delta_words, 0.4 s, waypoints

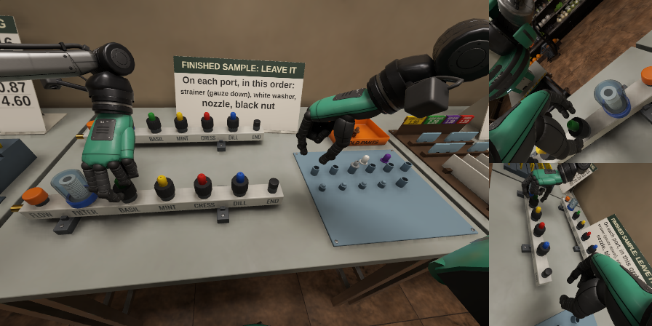R 148 237 281, 0 100 0, -81 0 59, 13, tips 15 27 124, 15 66 126, 7 43 74, -10 40 66, -22 39 59. L -238 308 251, -1 100 0, -4 0 100, 44, tips 15 -17 124, 24 -76 125, 6 -77 125, -10 -41 66, -21 -40 59. Base. Head -19 36. Camera 408, 3 69 72, 100 -5 0

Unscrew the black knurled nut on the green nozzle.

R right 0 open 1t500500500i500500500m500500500r500500500l500500500 L down 13 close 1t500500500i500500500m500500500l500500500 B500500500
